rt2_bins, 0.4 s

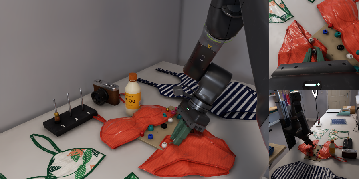R 504 -227 27, 21 45 -87, 90 -43 0, 16. Base. Camera 77 274 526, 70 -55 -45, -62 -78 -1

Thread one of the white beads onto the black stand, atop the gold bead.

0 161 152 163 128 128 128 255 128 128 128
